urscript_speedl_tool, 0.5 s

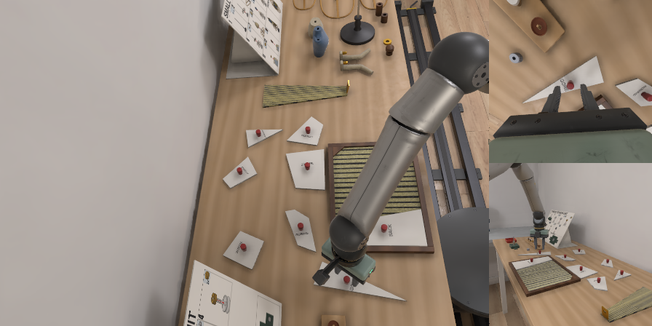R 71 1013 391, 0 100 0, -74 0 68, 38. Base. Camera 1062, -14 80 59, 99 17 0

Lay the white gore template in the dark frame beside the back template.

speedl(in_tool([0.002, 0.000, 0.037, 0.00, 0.00, 0.00]), a=5)
rq_move(166)
set_base([0.000, 0.000, 0.000])
